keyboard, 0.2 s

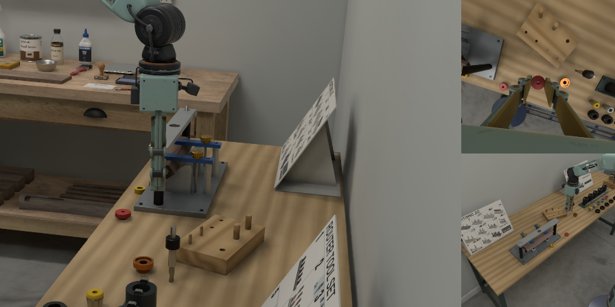R -131 538 1480, 1 100 0, 8 0 -100, 38. Camera 1558, 2 30 95, 100 -6 0

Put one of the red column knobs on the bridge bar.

> d2 r42 w25 q8 x10
